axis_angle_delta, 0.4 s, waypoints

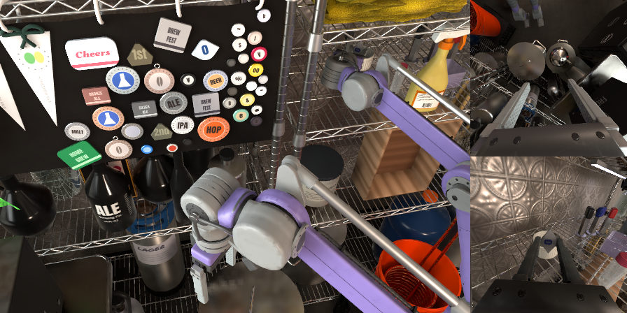R 536 -638 1321, 8 -97 -23, -100 -9 0, 33. L 481 177 1256, 0 0 -100, 0 100 0, 80. Camera 255 459 1945, 39 -59 -71, -83 -55 0

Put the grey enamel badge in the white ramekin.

right position: 0.7 -5.4 0.1; rotation: 1.00 0.00 -0.03 3.3; gripper: 0.0
left position: 0.0 0.0 0.0
